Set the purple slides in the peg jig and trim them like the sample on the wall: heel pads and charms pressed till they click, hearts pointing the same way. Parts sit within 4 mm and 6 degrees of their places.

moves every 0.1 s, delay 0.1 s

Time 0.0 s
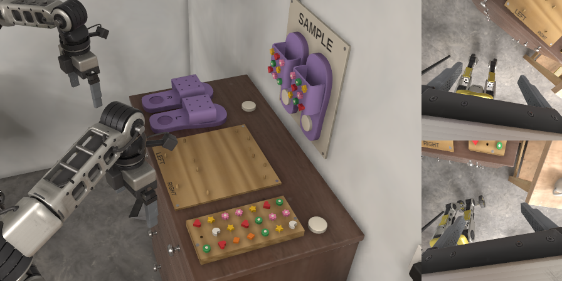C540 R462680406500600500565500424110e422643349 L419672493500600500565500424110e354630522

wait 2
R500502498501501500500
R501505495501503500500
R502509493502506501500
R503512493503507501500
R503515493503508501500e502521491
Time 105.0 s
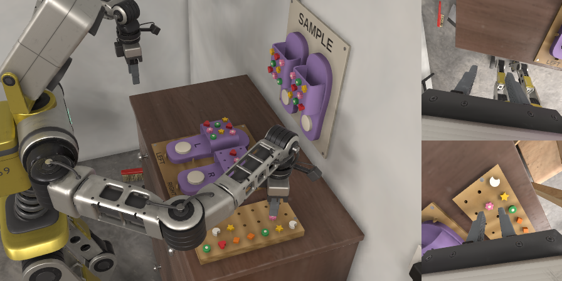C540 R540721439500600500498500400026e487674391 L439698556500600500532500405056e376649592

R505503489
R501501497
hold
hold
hold
R500507500
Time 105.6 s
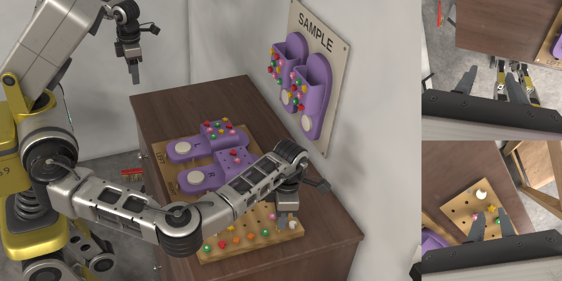C540 R542723433500600500503500400026e486675388 L439698556500600500533500405056e376649592

R500514500
R500516500
R500513500
R500507500
R500503500
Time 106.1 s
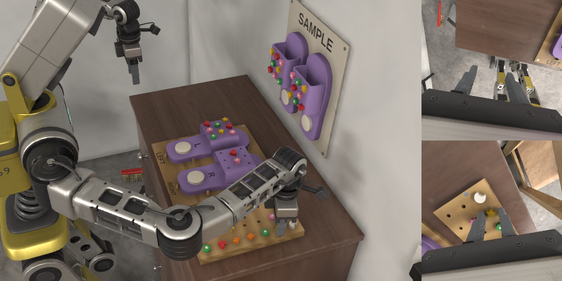C540 R543729433500600500503500400026e486678388 L439698556500600500532500405056e376649592

hold
R500500500500499500474
hold
hold
hold
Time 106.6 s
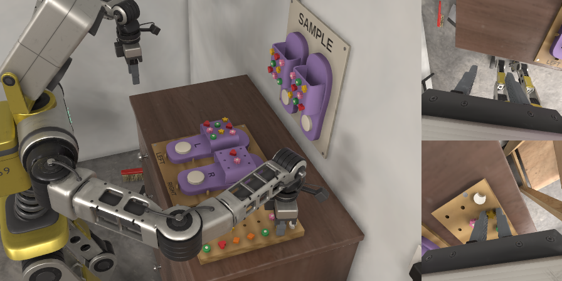C540 R542730433500600500504500400018e486678388 L439698556500600500532500405056e376649592

R500498500
R500490500
R499481502
R496475512500496500500
R493474523500492500500
R489480534499488500500
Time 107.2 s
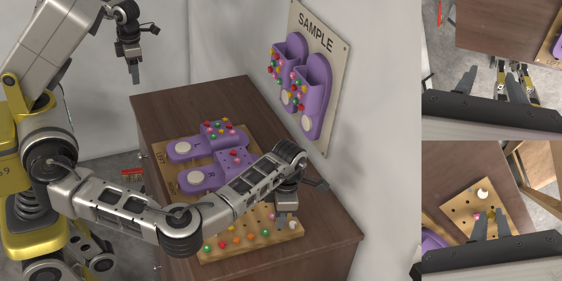C540 R542723435500600500506500400018e487676389 L439698556500600500532500405056e376649592

R486487541500485500500e507492519
R485490544500483500500
R485490544500483500500
R485490545500484500500
R486490544500484500500
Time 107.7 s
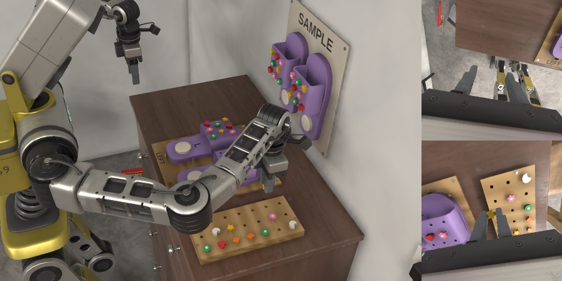C540 R534715457501600500534499406018e491672401 L439698556500600500532500405056e376649592

R486492541500485500500
R487493538501486500500e503492528
R490495529501489500500
R494497520500493500500
R497499510
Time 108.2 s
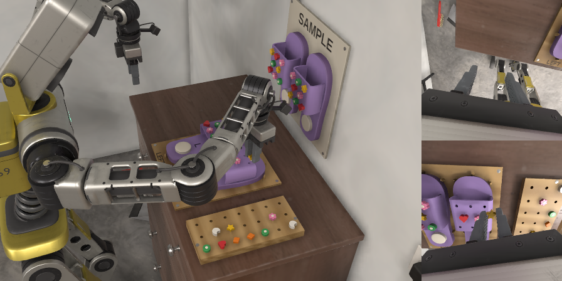C540 R527710478501600500558500418018e493669416 L439699556500600500533500405056e376650592

R499500503500499500500
hold
hold
R500508499
R500514499
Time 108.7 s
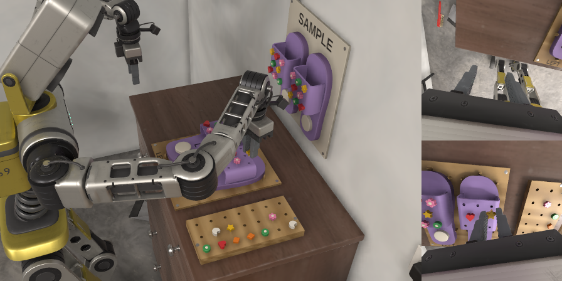C540 R526710481500600500560500420018e493669419 L439698556500600500532500405056e376650592

R500515500
R500512500500499500500
R500511500
R500510500
R500510500
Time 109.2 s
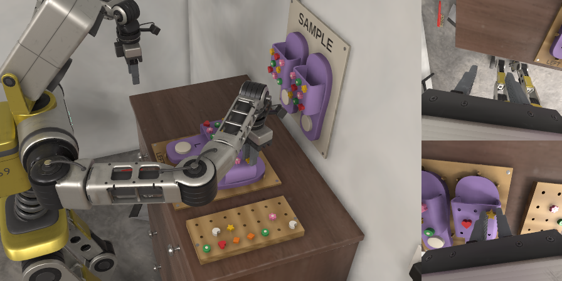C540 R526718481500600500561500421018e493672418 L439698556500600500532500405056e376650592

R500510500
R500511500
hold
hold
R500505500
R500501500500500501510
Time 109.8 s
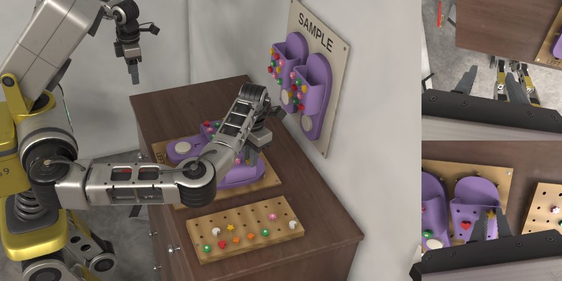C540 R526718481501600500561500421018e493673417 L438698556500600500532500405056e376650592

R500500500500500501504
hold
hold
R500498500
R500491499
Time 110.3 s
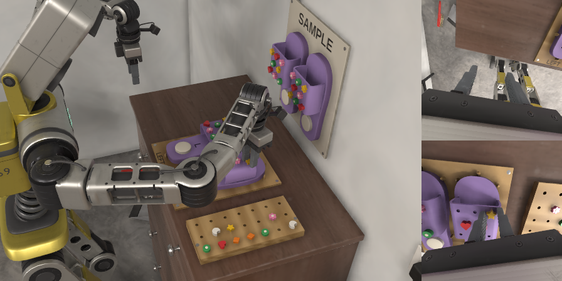C540 R526718481500600500561500421022e493673418 L439698556500600500533500405056e376650592

R501483496500500500503
R505485484500501500500
R510493470500502500500
R514503461500502500500e497499471
R515510459500502500500
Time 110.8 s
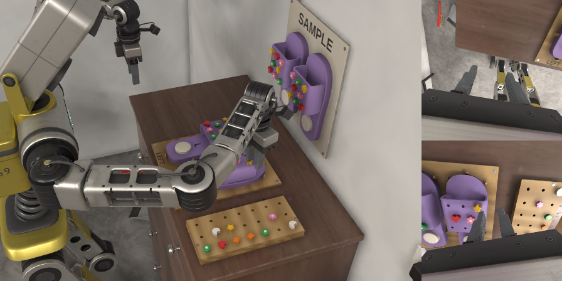C540 R529713472500600500559500420025e492671413 L439698556500600500532500405056e376650592

R514514459500502500500
R513516459500502500500
R513516461500502500500
R512514465500502500500
R509511474
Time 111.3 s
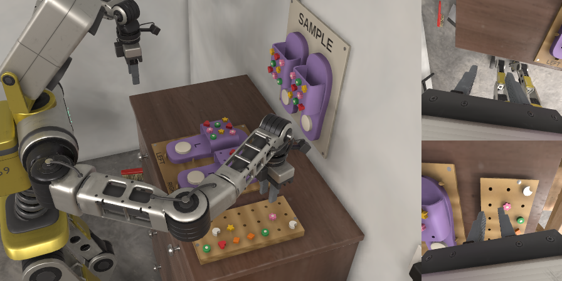C540 R537721449500600500556500417025e490674397 L439698556500600500532500405056e376649592

R506507482499501500500
R503504491
hold
R500500500
hold
R500501500
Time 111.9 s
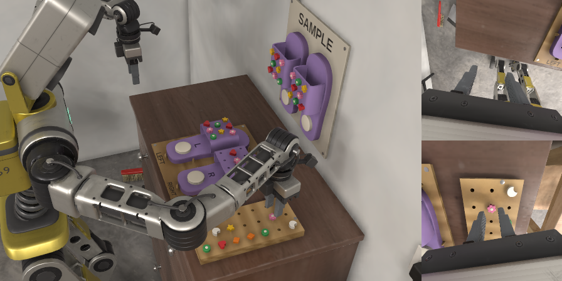C540 R539723443500600500555500417025e488676393 L439698556500600500533500405056e376649592

R500507500
R500514500501501500500
R500515500
R500513500
R500507500
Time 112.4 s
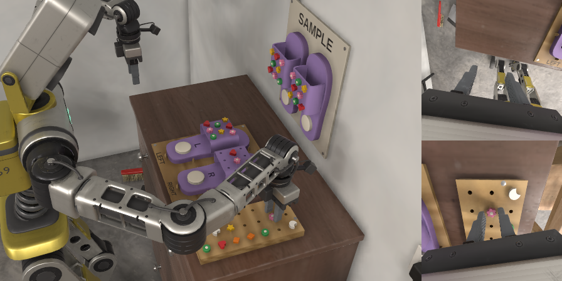C540 R539729443500600501555500416025e488678392 L439698556500600500532500405056e376649592

R500502500
hold
R500500500500500500475
hold
hold
hold
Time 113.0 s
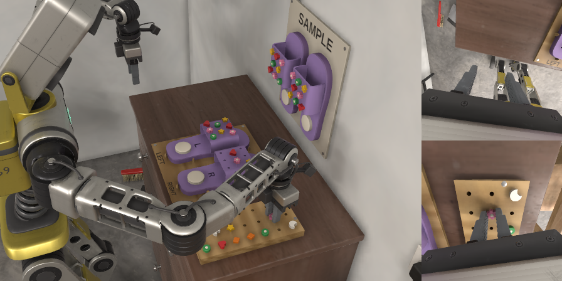C540 R539730443500600501555500416017e488679392 L439698556500600500532500405056e376649592

R500494500
R500484500
R498475508500501500500e503487505
R493472521499503500500e504485512
R488475534499504500500e506488519
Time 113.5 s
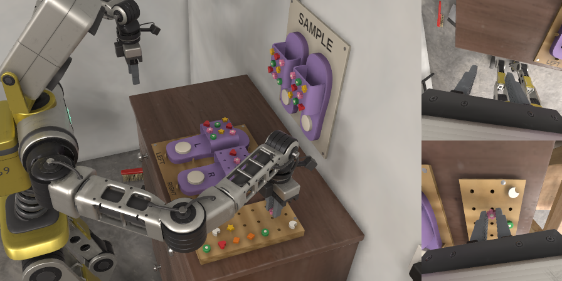C540 R539724444500600501554500416017e488676393 L439698556500600500532500405056e376649592

R485481543500505500500
R485485546500506500500
R484487547500506500500
R484489548501506500500
R484492548501506500500
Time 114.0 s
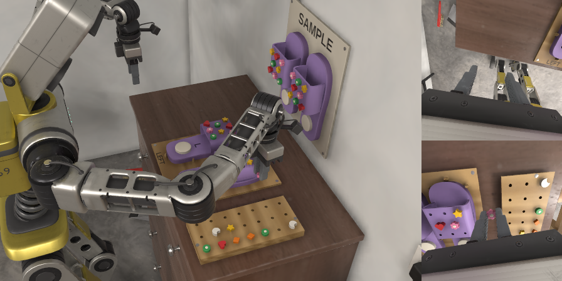C540 R531713467500600500545500411017e492671408 L439698556500600500533500405056e376649592

R484495547500506500500e502493538
R485497546500506500500e499493536
R487498539501505500500
R490499529501504500500
R494499517
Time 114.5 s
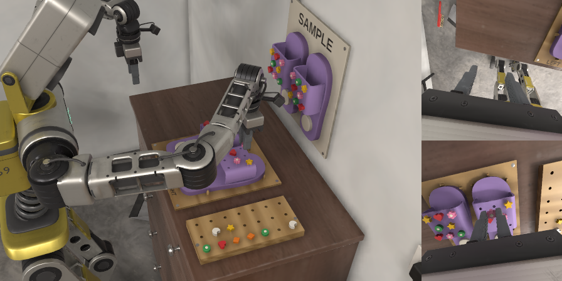C540 R522710492500600500535500406017e492668427 L439698556500600500532500405056e376649592

hold
R500500501500500500500
hold
hold
R500507500
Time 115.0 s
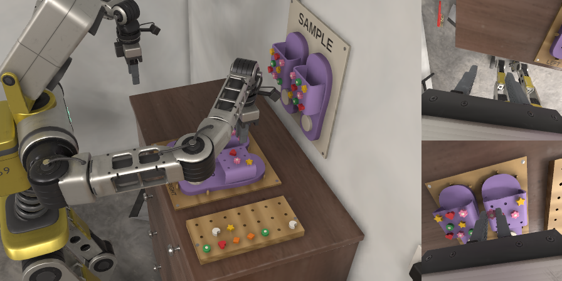C540 R520710496500600500533500406017e492668431 L439698556500600500532500405056e376649592

R500514500
R500515499
R500512499
R500510500
R500510500
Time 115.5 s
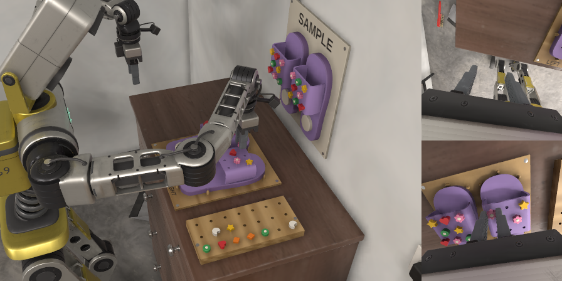C540 R520716496500600500533500406017e492671431 L439698556500600500532500405056e376649592

R500510500
R500510500
R500511500
hold
hold
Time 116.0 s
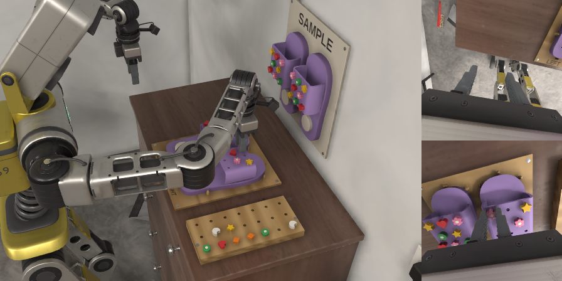C540 R520718496501600501533501406017e492673430 L438698556500600500532500405056e376649592

R500505500
R500501500499500501510
R500500500499500500504
R500498500500500500500
R500489499
R501481495500501500505
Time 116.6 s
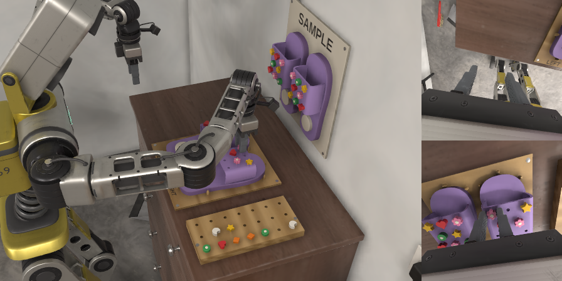C540 R520718496500600500533500406021e492673431 L439698556500600500533500405056e376649592

R504484481500503500500e501490482
R507491465500506500500
R509498455500507500500
R508503452500507500500
R508506452500507500500
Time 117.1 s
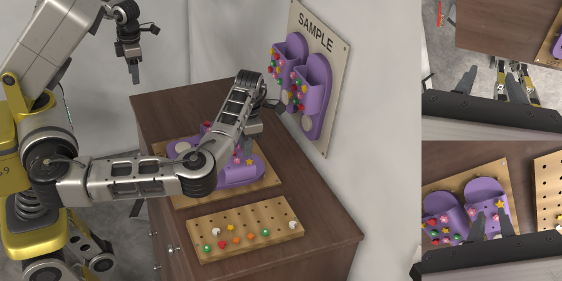C540 R523712483500600500526500403026e493670419 L439698556500600500532500405056e376649592

R509507452500507501500
R509510452500507501500e493503464
R509512453500507500500
R509512453500507500500
R509513453499507500500
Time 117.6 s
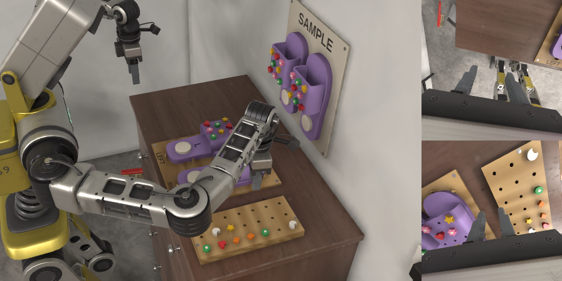C540 R528716456500600501512500401026e489673396 L439698556500600500532500405056e376649592

R509512455499507500500
R508511459500507500500
R506509468500505500500
R504506479500503500500
R502503490
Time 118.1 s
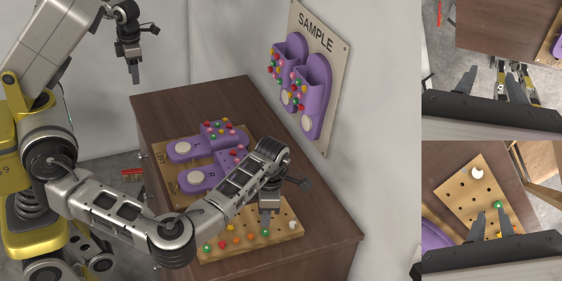C540 R533723433500600500500500400026e483676382 L439698556500600500532500405056e376649592

hold
hold
R500507500
R500514500
R500516500
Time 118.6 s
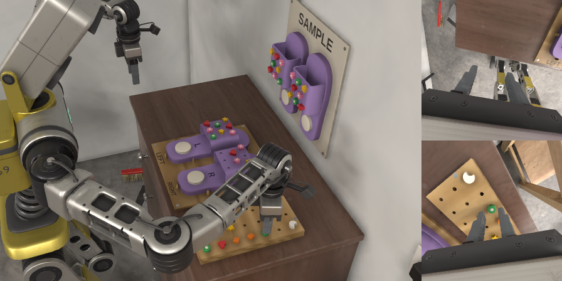C540 R534725430500600500499500400026e482677380 L439698556500600500533500405056e376649592

R500513500
R500507500
hold
hold
R500500500500500500474
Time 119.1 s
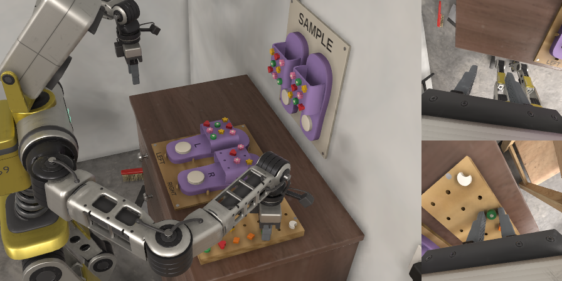C540 R534730430500600500499500400026e482679380 L439698556500600500532500405056e376649592

hold
hold
hold
R500498500
R500489500
R499478503500501500500e503489502
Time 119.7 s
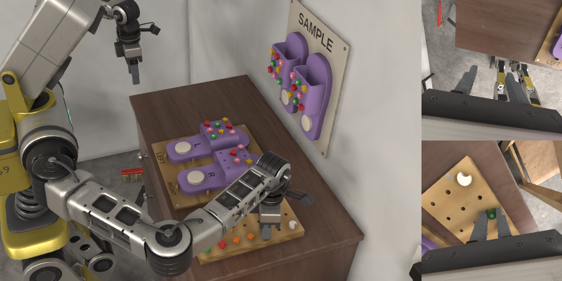C540 R534730430500600500499500400018e482679380 L439698556500600500532500405056e376649592

R497473517500506500500
R495474532500511500500
R493481544499515501500
R492487549500517501500
R491489551500517500500
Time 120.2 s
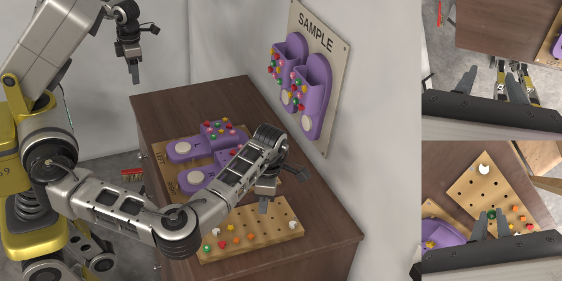C540 R531718443500600500484500401018e486674388 L439698556500600500533500405056e376650592

R491490551500517499500
R491490552500518499500e510491539
R492491552501518500500e508490541
R492493550501517500500
R492495547500516500500
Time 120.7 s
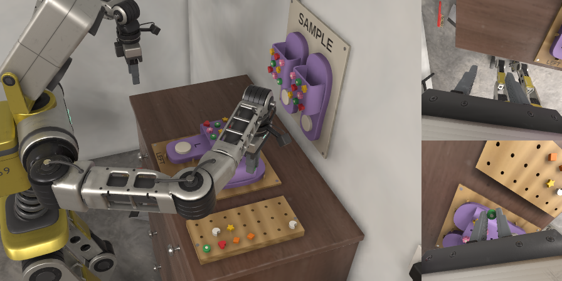C540 R526712472500600500452499412018e492670410 L439698556500600500532500405056e376649592

R494497537500513499500
R496498525501508499500
R498499511501504500500
R499500503
hold
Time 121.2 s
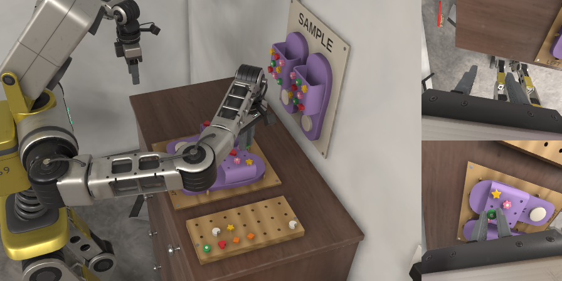C540 R523710489500600500435500424018e492669425 L439698556500600500532500405056e376649592

R500500500
R500501500
R501507500
R501513500
R500514499
R500512499
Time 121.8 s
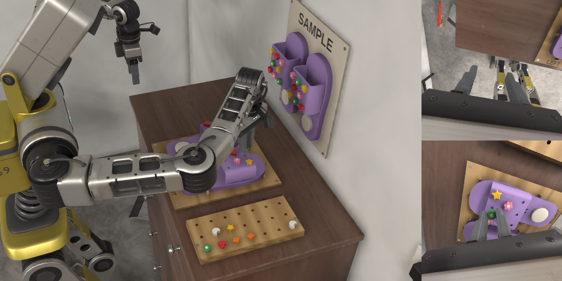C540 R523713489500600500435500424018e493671425 L439698556500600500532500405056e376649592

R500511500
R500511500
R500510500
R500510500
hold
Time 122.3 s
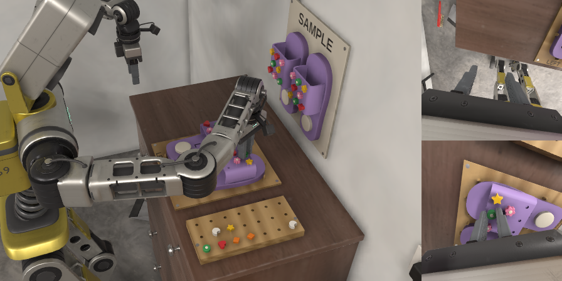C540 R523718489500600500435500424018e493673424 L439698556500600500532500405056e376649592

R500510500
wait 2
R500505500
R500501500499500501510
R500500500500500500504
hold
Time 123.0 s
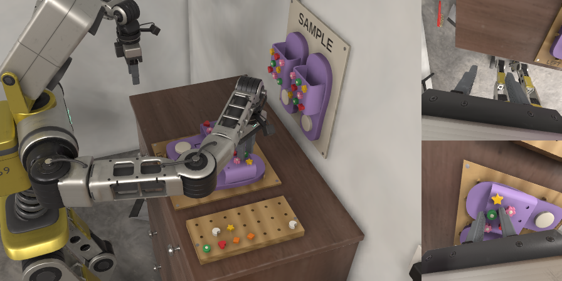C540 R523719489499600500435499424028e493673425 L439699556500600500533500405056e376649592

R500499500500500500500
R500498500
R500490499e500491501
R499481495500500500505
R496483480
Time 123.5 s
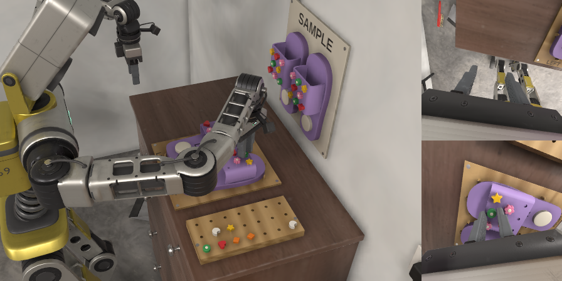C540 R523715488500600500435500424022e493672424 L439699556500600500533500405056e376649592

R493492465500499500500
R491500455500498500500
R490505453500498500500
R490509453500498501500
R490512453500498501500e487504455
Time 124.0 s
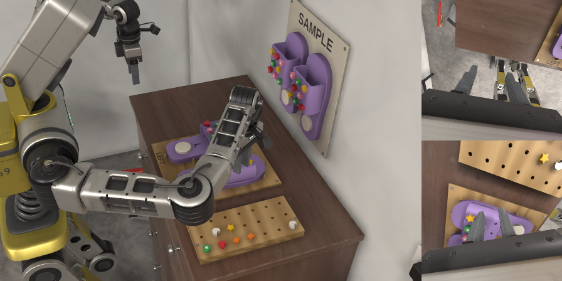C540 R519713467501600500437500423027e491672405 L439698556500600500532500405056e376650592

R491514453500498501500
R491514453500498500500
R491515456500498500500
R491513460
R493510468499499501500
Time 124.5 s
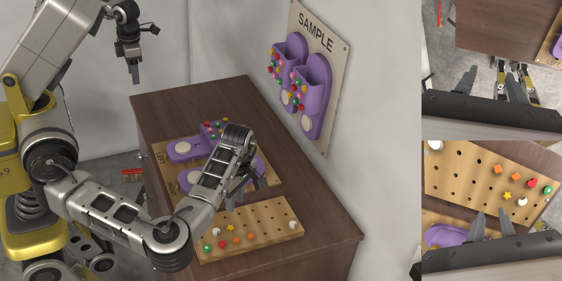C540 R514721442500600501440501420027e482675380 L439698556500600500532500405056e376650592

R496507479
R499503490
R500501497
hold
hold
R500507500500499500500
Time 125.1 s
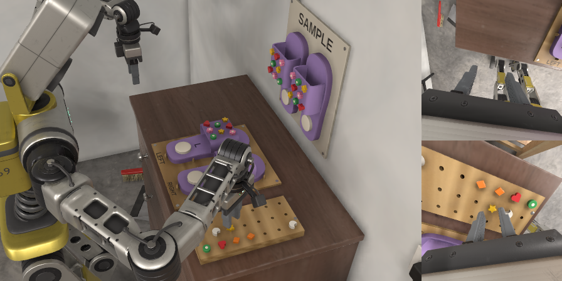C540 R513723434500600500440500420027e476677372 L439698556500600500533500405056e376650592

R500514500
R499516500
R500513500
R500507499
R500502500
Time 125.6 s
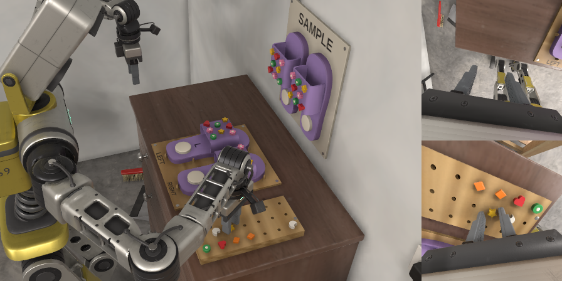C540 R512729434500600500441500419027e476679372 L439698556500600500532500405056e376650592

hold
R500500500500500500473
R500500500
hold
hold
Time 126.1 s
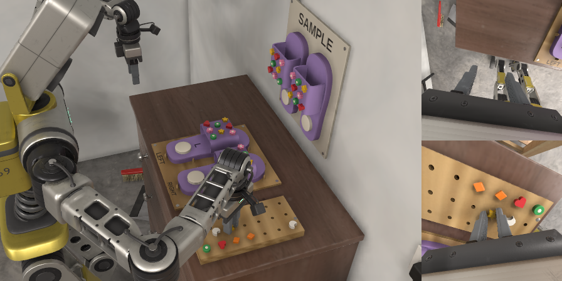C540 R512730434500600500441500419018e476679372 L439698556500600500532500405056e376650592

R500498500
R500489500
R500478503500499500500
R499473516500495500500
R497473531500490500500e518490522
R496479542500486500500e521490532
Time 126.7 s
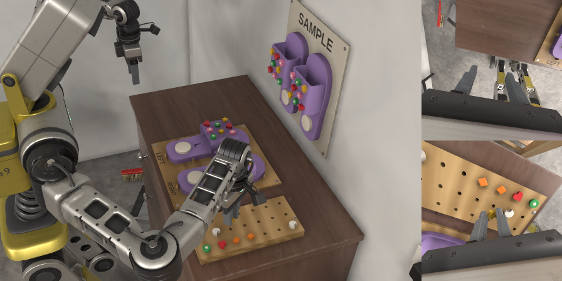C540 R512722436500600500444500417018e478677374 L439698556500600500532500405056e376650592

R495485549500484500500e522492537
R495488551500484500500
R495488551500484500500
R495490552501483500500
R495493551501483500500
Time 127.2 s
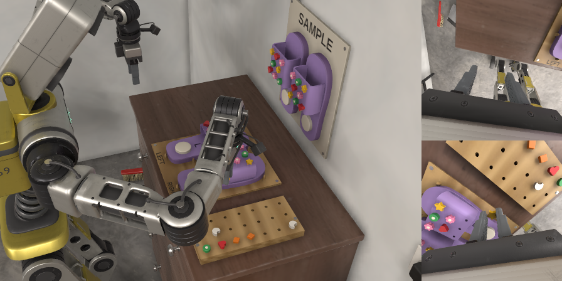C540 R509713463500600500470499405018e489672396 L439698556500600500533500405056e376649592

R496495550500484499500
R496497547500485499500e505494544
R496499537501488500500e502495534
R497499524501492500500e500498521
R499500512e500500512
